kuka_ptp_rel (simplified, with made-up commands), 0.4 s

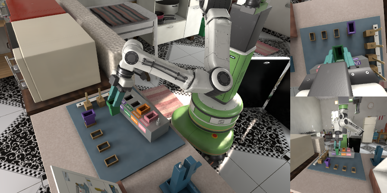R joints -49 55 75 108 -43 -92 -38, 846 -61 161, 43 -5 -90, -13 -99 0, 33. Torso joints 476. Base. Camera 1174 464 724, -52 -54 -66, -74 68 3

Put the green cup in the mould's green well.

PTP_REL {A1 -7.28, A2 -2.19, A3 3.86, A4 16.31, A5 0.56, A6 -8.44, A7 -8.42}
GRIP(28.9)
